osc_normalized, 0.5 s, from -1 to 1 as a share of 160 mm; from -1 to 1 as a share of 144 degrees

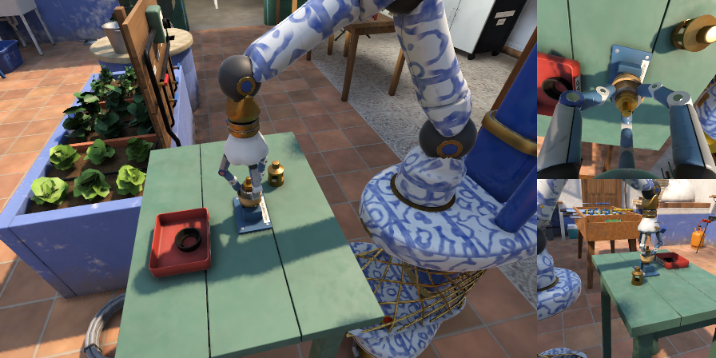R 518 -31 913, 1 0 -100, -94 34 -1, 37, tips 0 -26 146, 23 13 146, -23 14 146. Base. Camera 572 439 1359, -16 -73 -67, -97 23 -2

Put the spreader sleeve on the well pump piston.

[-0.002, 0.000, 0.006, 0.000, 0.000, 0.000, 0.44, 0.000, -0.101, 0.037, 0.118, 0.081, 0.052, -0.123, 0.075, 0.054, 0.000, 0.000, 0.000]
